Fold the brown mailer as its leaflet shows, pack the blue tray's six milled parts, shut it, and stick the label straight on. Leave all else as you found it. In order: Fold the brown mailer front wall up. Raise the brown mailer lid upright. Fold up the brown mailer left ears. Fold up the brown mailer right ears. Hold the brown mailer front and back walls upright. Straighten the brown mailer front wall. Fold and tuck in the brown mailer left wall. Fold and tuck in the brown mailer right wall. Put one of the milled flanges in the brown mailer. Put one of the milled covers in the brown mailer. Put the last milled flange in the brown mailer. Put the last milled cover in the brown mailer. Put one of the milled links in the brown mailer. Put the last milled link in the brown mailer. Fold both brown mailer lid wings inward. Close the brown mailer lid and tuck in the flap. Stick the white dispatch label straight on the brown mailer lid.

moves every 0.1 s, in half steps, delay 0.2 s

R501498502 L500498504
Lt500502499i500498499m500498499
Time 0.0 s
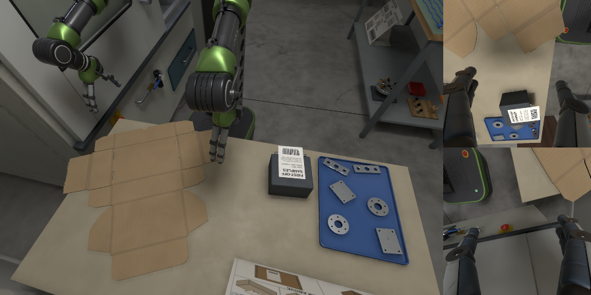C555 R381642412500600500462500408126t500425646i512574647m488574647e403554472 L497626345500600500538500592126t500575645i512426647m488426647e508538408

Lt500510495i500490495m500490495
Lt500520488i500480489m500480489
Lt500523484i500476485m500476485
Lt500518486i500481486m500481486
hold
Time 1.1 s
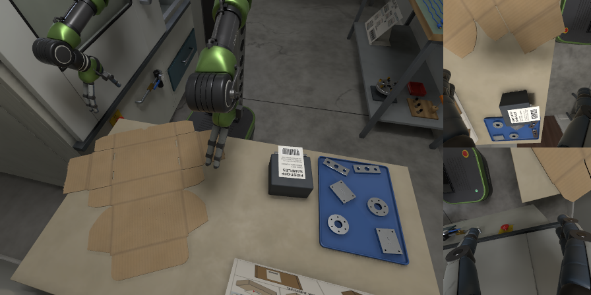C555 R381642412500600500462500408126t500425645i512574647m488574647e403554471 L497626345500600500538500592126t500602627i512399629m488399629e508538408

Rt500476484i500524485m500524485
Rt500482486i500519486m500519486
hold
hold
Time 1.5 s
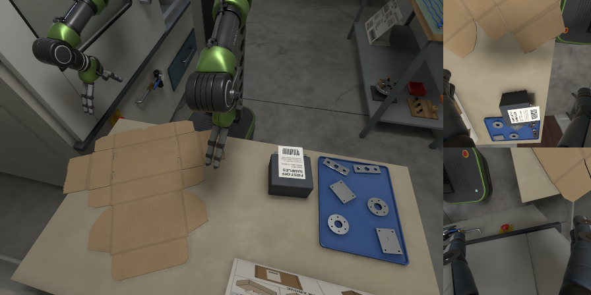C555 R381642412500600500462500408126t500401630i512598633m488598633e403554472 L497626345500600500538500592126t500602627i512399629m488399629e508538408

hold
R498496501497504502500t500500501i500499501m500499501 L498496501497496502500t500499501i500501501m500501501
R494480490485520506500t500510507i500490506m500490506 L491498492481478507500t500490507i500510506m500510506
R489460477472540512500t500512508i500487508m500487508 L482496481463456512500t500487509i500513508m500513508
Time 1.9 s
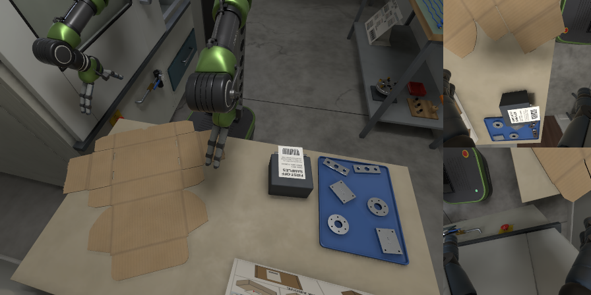C555 R381642412500600500461500408126t500398627i512602629m488602629e403554472 L497626345500600500538500593126t500602627i512399629m488399629e508539408

R488440472462554515500t500510506i500488508m500488508 L476484486453438518500t500488508i500512508m500512508
R490426478461560516500t500508505i500489507m500489507 L473464497452432521500t500490506i500511507m500511507
R496416489461562513500t500513508i500487508m500487508 L470446520456428523500t500488508i500513508m500513508
R501408497463564508500t500512508i500487508m500487508 L468430537459428526500t500490507i500513508m500513508
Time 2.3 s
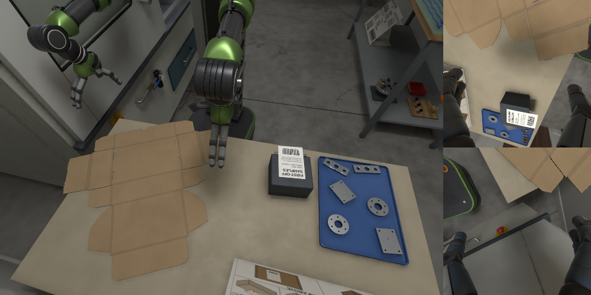C555 R379635408490598485441482421126t500410636i512589637m488589637e405559480 L494625341495597478511522597126t500589636i512412638m488412638e511548418

R506402506464564505500t500510507i500489506m500489506 L464418558466428529500t500491506i500511505m500511505
R511398515466566501500t500510503i500489503m500489503 L462412575473430529500t500489503i500511503m500511503
R519396524468566497500t500513501i500489501m500489501 L462414589482434529500t500487502i500510501m500510501
R525398532470566492500t500512500i500487500m500487500 L459418597488438528500t500488500i500513500m500513500
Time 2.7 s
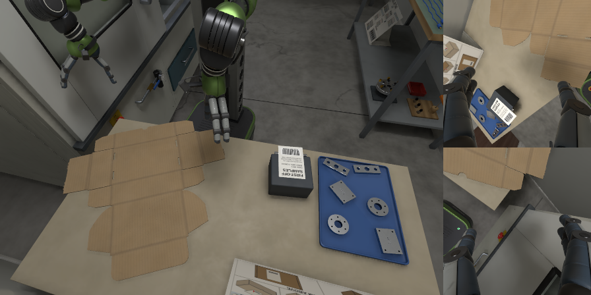C555 R379616407474591469416463462126t500425645i512573646m488573646e412565497 L487610349497588452458543580126t500575645i512428646m488428646e516563446

R532402535472566488500t500512500i500488500m500488500 L457426601495442528500t500488500i500512500m500512500
R536410535475568485500t500513500i500488500m500488500 L453432603502444527500t500489500i500512500m500512500
R540424530478568483500t500512500i500488500m500488500 L450442605506444527500t500488500i500512500m500512500
R541440523482564481500t500512500i500488500m500488500 L450452601510448525500t500489500i500512500m500512500
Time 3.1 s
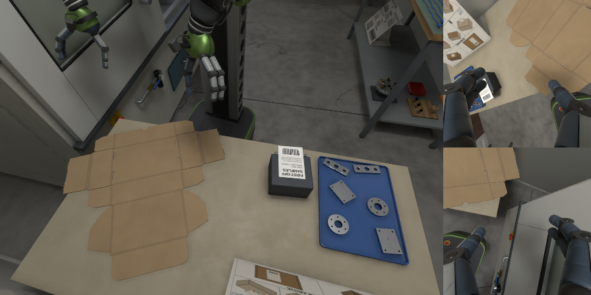C555 R384598413465587466407465506098t500441645i512557647m488557647e418567510 L480596367502585448425536556098t500559646i512444647m488444647e519567465

R530462515489544485500t500512500i500488500m500488500 L465470571507464517500t500489500i500512500m500512500
R514482508493522492500t500512500i500489500m500489500 L484486537505484509500t500488500i500511500m500511500
Rt500508500i500494500m500494500 Lt500495500i500505500m500505500
Rt500502500 Lt500495500i500504500m500504500
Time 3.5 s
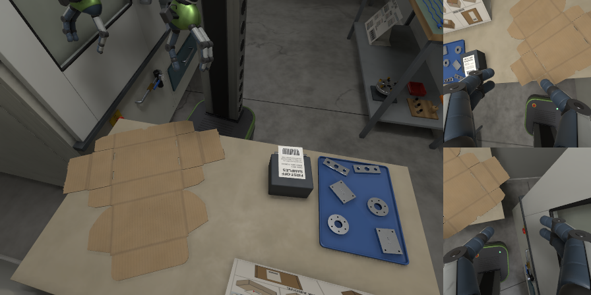C555 R389590416463588470410475537069t500456645i512542647m488542647e420568515 L473589381505588452411525537070t500545646i512458647m488458647e522568473

R500498500500500500500t500507500i500495500m500495500 Lt500497500i500503500m500503500
R501498502t500517497i500487498m500487498 Lt500488498i500509499m500509499
Rt500504500i500497500m500497500 Lt500497500i500503500m500503500
Rt500494500i500503500m500503500 Lt500501500i500498500m500498500
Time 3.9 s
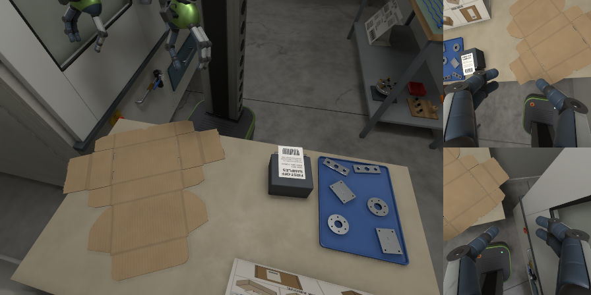C555 R389590415463588470410476537058t500463645i512537647m488537647e420568515 L473590381504588453410524537061t500540646i512462647m488462647e522568473

R502498503t500491501i500506501m500506501
R501498506 L502498503
Li500499500m500499500
Lt500501500
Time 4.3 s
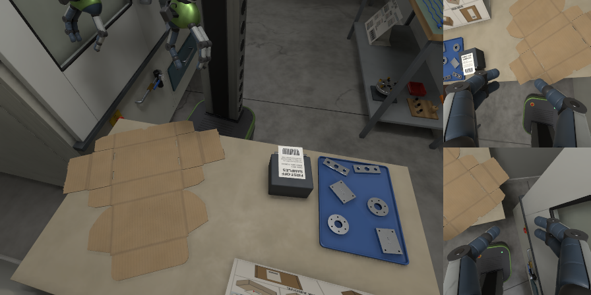C555 R389590416463588470410475537059t500462645i512537647m488537647e420568515 L473589381504588453411524538059t500538645i512462646m488462646e522568473

hold
hold
B503501502
B513504509
B526509518
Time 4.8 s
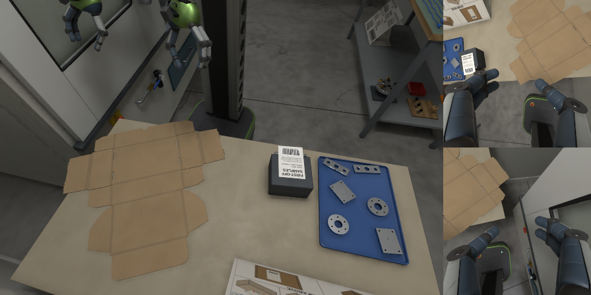C555 R389589416463588470410476537059t500461645i512538647m488538647e420568516 L474589381504588453411524538060t500539645i512462646m488462646e522568473

B537513526
B543516530
B544516531
B540514528
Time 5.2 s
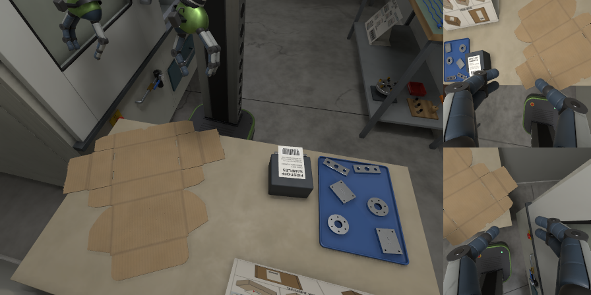C555 R394589399465588467408476532059t500461645i512538647m488538647e420568502 L481589369507588453408525532060t500539645i512462646m488462646e523568465

B532511522
B520507514
hold
hold
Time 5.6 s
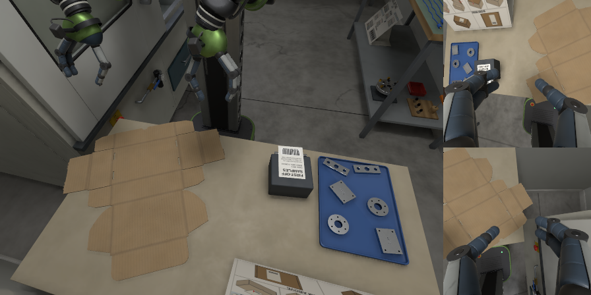C555 R404590373468588465406475524059t500461645i512538647m488538647e420568479 L492590350510588454406524525060t500539645i512462646m488462646e527568450

R497498508
hold
hold
hold
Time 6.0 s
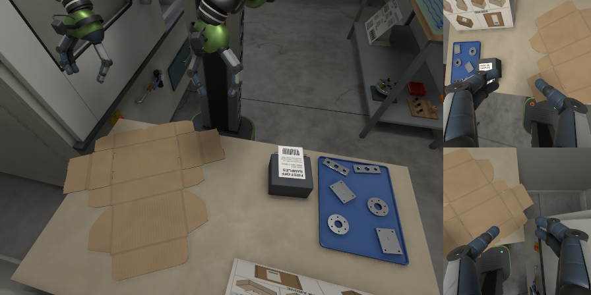C555 R404589375468588464406476524059t500461645i512538647m488538647e420568477 L492589353511588454406524524060t500539645i512462646m488462646e527568449

hold
hold
hold
hold
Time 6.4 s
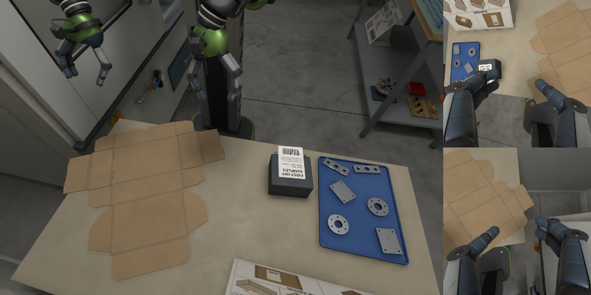C555 R404590372468588465406475524059t500461645i512538647m488538647e420568476 L492590350511588454406524524060t500539645i512462646m488462646e527568449

hold
hold
hold
R501506502e500508500 L501506502e500508500
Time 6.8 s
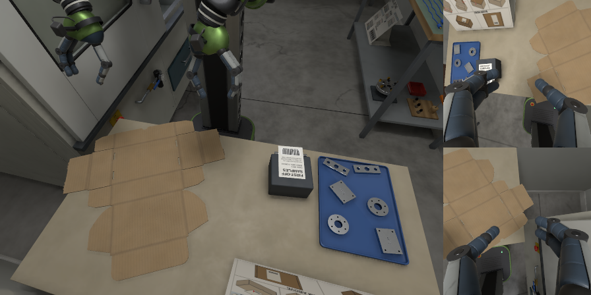C555 R404589374468588465406476524059t500461645i512538647m488538647e420568476 L492589351511588454406524524060t500539645i512462646m488462646e527568449

R501516504e500518500 L501516504e500518500
R501530504e500532500 L501530504e500532500
R501542504e500542500 L501542504e500542500
R501554502e501548502 L501554502e501548502
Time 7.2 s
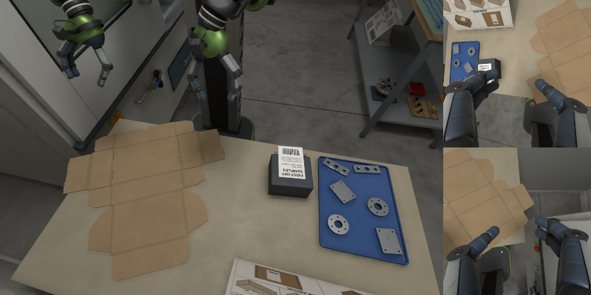C555 R404592373468588465406475524059t500461645i512538647m488538647e420570476 L492592351511588454406524524060t500539645i512462646m488462646e527570449

R501558502e501550502 L501558502e501550502
R500556500e501550502 L501558502e501550502
R501552502e500550500 L501552502e500550500
R499550503e500550500 L499550503e500550500
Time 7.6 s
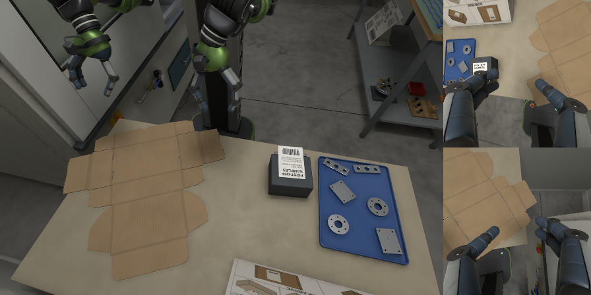C555 R404601373468588465406475524059t500461645i512538647m488538647e420577477 L492601351511588454406524524060t500539645i512462646m488462646e527577449

R500546504e499550498 L499546503e499550498
R501548502e499550498 L501546502e499550498
R501548502e499550498 L501548502e499550498
R501550502e500550500 L501550502e500550500
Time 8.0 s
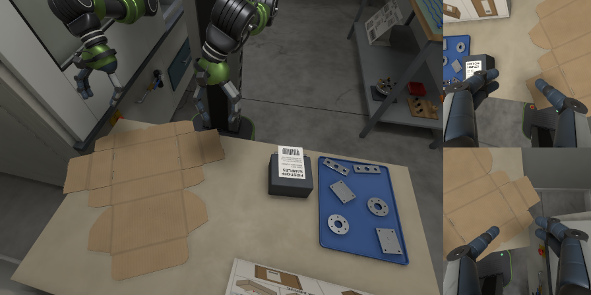C555 R404612373468588465406475524059t500461645i512538647m488538647e420588477 L492612351511588454406524524060t500539645i512462646m488462646e527588450

R501548502e499550498 L501548502e499550498
R501548502e499550498 L501546502e499550498
R501550502e499550498 L501550502e499550498
R501548502e499550498 L501550502e499550498
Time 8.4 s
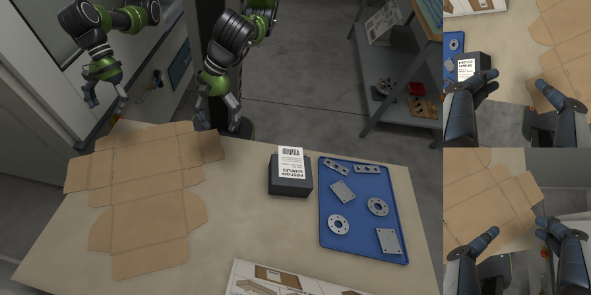C555 R404620373468588465406475524059t500461645i512538647m488538647e420595477 L492620351511588454406524524060t500539645i512462646m488462646e527595450

R501548502e499550498 L501550502e500550500
R501548502e499550498 L501548502e499550498
R501548502e499550498 L501546502e499550498
R501546502e499550498 L501546502e499550498
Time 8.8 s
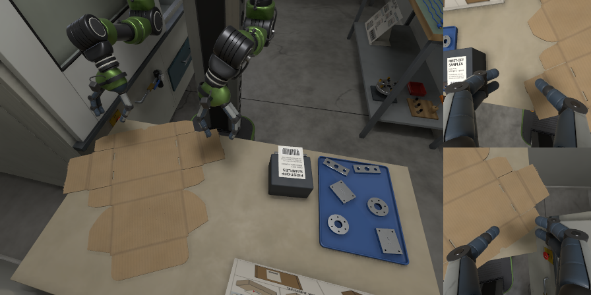C555 R404630373468588465406475524059t500461645i512538647m488538647e420606477 L492630351511588454406524524060t500539645i512462646m488462646e527606450

R501540502e499550496 L499540503e499550496
R501530502e500544494 L499530503e498544494
R501516502e499528496 L501516502e498528494
L501506502
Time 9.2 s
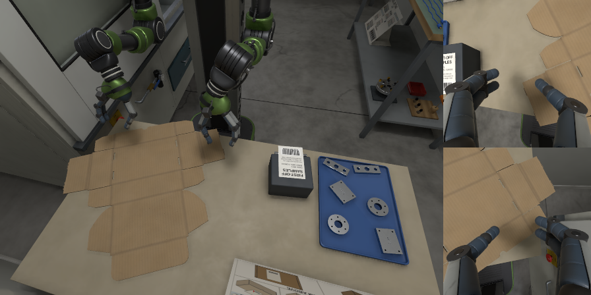C555 R404638373468588465406475524059t500461645i512538647m488538647e420615476 L492637351511588454406524524060t500539645i512462646m488462646e527615449

hold
hold
R482514466501492502500 L496504501502488499500
R465524428503482503500 L491508499503478497500
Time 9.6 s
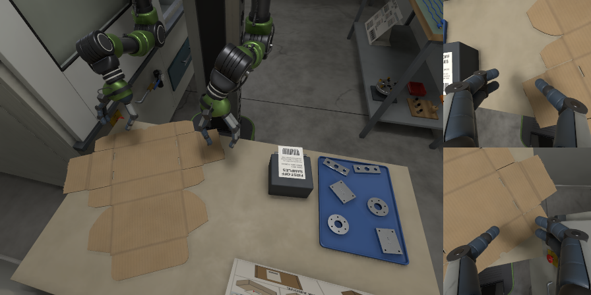C555 R404638373468588465406475524059t500461645i512538647m488538647e420617476 L492638351511588454406524524060t500539645i512462646m488462646e527617449

R450530402503476503500 L484512498503470497500
R446528397503474503500 L481514497501468497500
R442524398501474502500 L481516497499466498500
R441518401501474502500 L480518499499466498500
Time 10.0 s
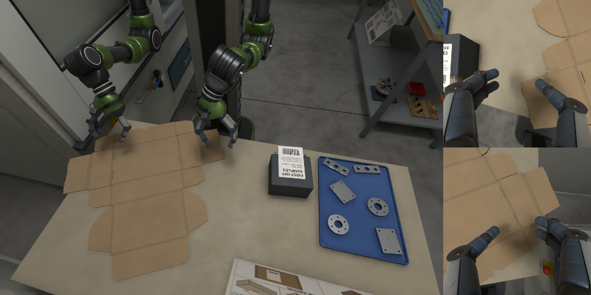C555 R396643358471588463404473511059t500461645i512538647m488538647e416615461 L490640351520589458404526510060t500539645i512462646m488462646e526617447

R437514402500474500500 L480524497498468501500
R435512403500474500500 L479530496496470501500
R432512405499472496500 L484536491496474501500
R430516407497472497500 L487542490496478501500
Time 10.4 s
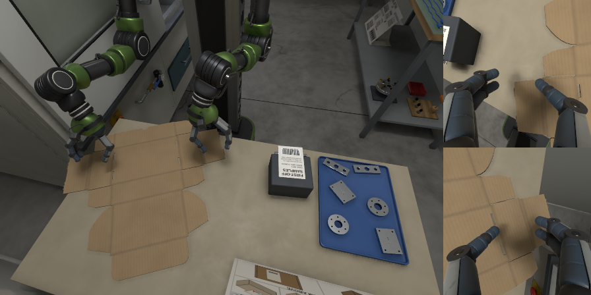C555 R386646342476588460404473497059t500461645i512538647m488538647e411611447 L487644350527588462404526492060t500539645i512462646m488462646e526617446

R433530415496476495500 L496544491497486503500
R442542426496480495500 L503544492497492503500
R464534454497488497500 L505530496
R484516481 L504514499
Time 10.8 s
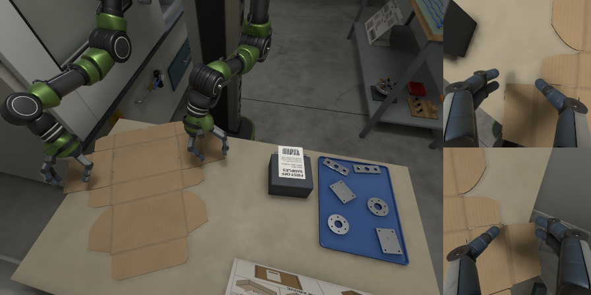C555 R374651325486588455405475482059t500461645i512538647m488538647e400600429 L485651348531588464405525479060t500539645i512462646m488462646e525616446

hold
hold
hold
hold
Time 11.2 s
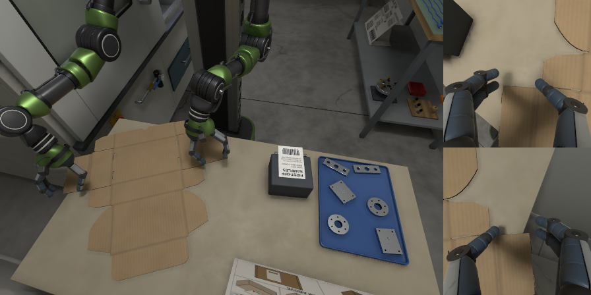C555 R371654321488588454405476479059t500461645i512538647m488538647e396594422 L486654347531588464405524478060t500539645i512462646m488462646e526617447

hold
R503500501 L500500500
L502500499
R503498501
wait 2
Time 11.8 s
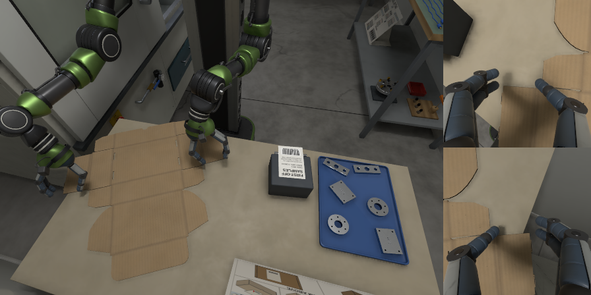C555 R371654321488588454405476479059t500461645i512538647m488538647e396594422 L486654347531588464405524478060t500539645i512462646m488462646e525617446

hold
R501522497 L502522499
R500542496 L503542497
R501546497 L504546499
R501530502 L501532502
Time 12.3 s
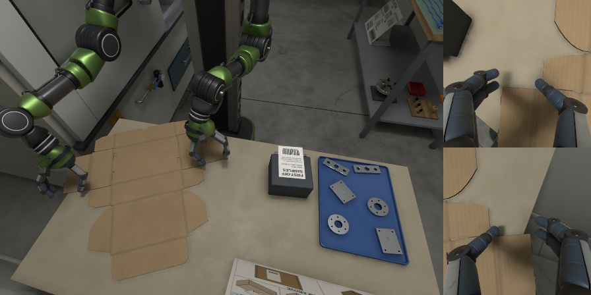C555 R371658320488588454405476479059t500461645i512538647m488538647e395593421 L486658347531588464405524478060t500539645i512462646m488462646e526617447

R503516514 L496516510
R504512526 L493512520
R502510542503504501500t500498501 L495510519501504497500
R497510553503508501500t500496501 L499510513503510497500t500503501
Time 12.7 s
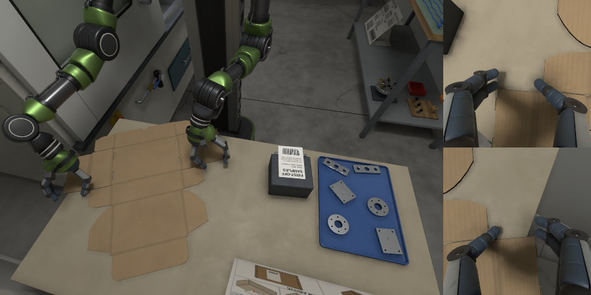C555 R371661321488588453405476479057t500464645i512538647m488538647e396594422 L485661347530588463405523478057t500537645i512462646m488462646e526616448

R495510558501512502500t500495501 L503510507503514497500t500505501
R494510561501512502500t500494501 L507510506504514499500
R497510562503514501500t500493501 L507510508504514499500t500506501
R499510563503514503500t500493501 L507510508503514497500t500506501
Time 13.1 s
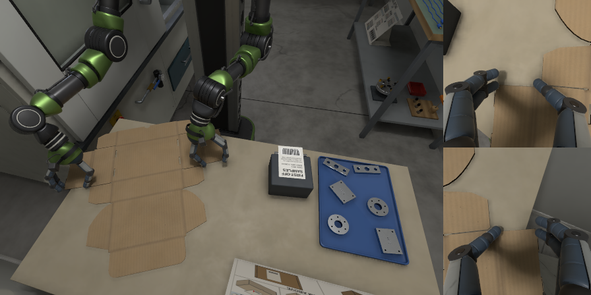C555 R370661330486587454404477485057t500464645i512538647m488538647e398601431 L485661348527588461404523484057t500536645i512462646m488462646e527617449

R501510562503514503500t500493501 L509510507503514497500t500506501
R501512562503512503500t500493501 L511512506503516497500t500506501
R505512561503512501500t500493501 L511512506503516497500t500506501
R509512561503514501500t500493501 L513512506503516497500
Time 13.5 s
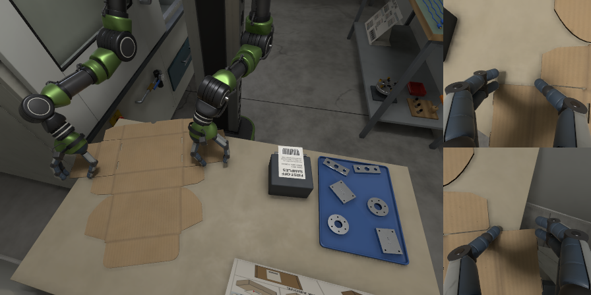C555 R370661339482588455403477492058t500463645i512538647m488538647e401606438 L486661348524588459403523491059t500538645i512462646m488462646e527617450

R514512561503514503500t500492501 L517512504503514497500t500505501
R518512560503514503500 L519512503504514494500
R522512560503512503500t500490501 L520512503504514494500
R526512559503512501500 L524514501502514495500t500503501
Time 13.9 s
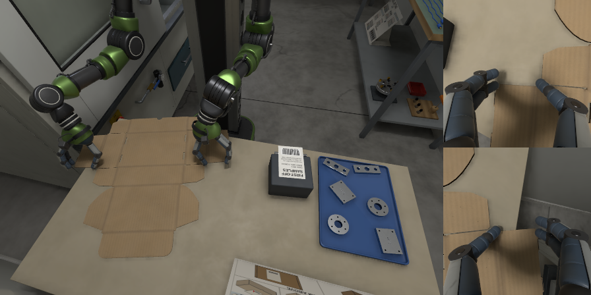C555 R371661350478588457403477502057t500464645i512538647m488538647e406611450 L487661348520588456402522501061t500541646i512462646m488462646e528617451

R531512556503512501500t500489501 L528514500502514495500
R536512557503514501500t500488501 L532514500502514495500t500502501
R542512556503514503500t500488500 L536514498502514495500
R546512555503512503500t500487500 L540514497502514495500t500501501
